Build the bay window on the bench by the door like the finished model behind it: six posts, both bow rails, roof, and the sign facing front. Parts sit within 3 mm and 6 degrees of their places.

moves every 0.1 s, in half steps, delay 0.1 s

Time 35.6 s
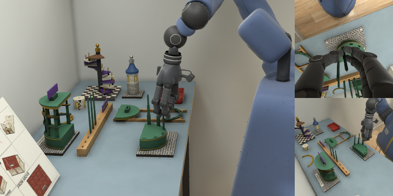C520 R504660644485599498449490414004t500485676i515510676m485514678e577549737

Rt500496501
hold
R501488497i500502500m500499500
R501466497m500499500
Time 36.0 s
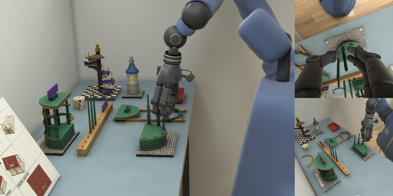C520 R505660644485599498449490414018t500479677i515518678m485520678e577549737

R501440497i500501500
R501420497e543476489
R483420499502502499500
R450438503502506499500
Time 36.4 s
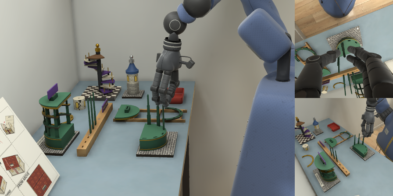C520 R504646645485599498449490415018t500479677i515519678m485519678e584546736

R420466508500510500500
R403488514500514500500e453498471
R398500515501514502500e445500466
R397502513501514502500e441504466
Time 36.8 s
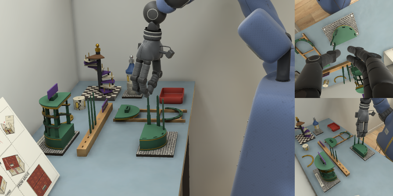C520 R486640648486599499442491419018t500479677i515519678m485519678e578543729

R397502513501514502500e436506467
R397502513501514502500e435508465
R397502513501514502500e437510464
R398504515501514502500e438514461
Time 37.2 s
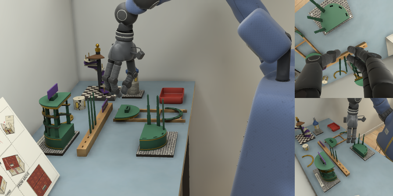C520 R463640651487599500434491426018t500479677i515519678m485519678e565544721

R400506514501514502500e438516461
R401508513501514502500e435518461
R424524510502510503500e445522476
R458550505502506503500e458530501
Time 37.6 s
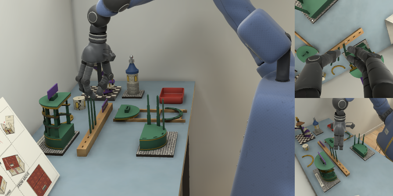C520 R442642654487599501426491433018t500479677i515519678m485519678e551547712

R486566500e467534519
R499574498e471534525
R501564497e476530522
R501546497
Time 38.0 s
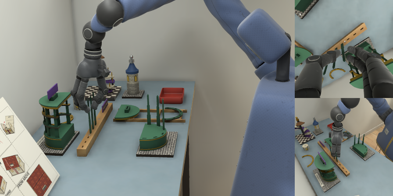C520 R438657655486599502425491434018t500479677i515519678m485519678e543553713

R501528497
hold
R501500497
hold
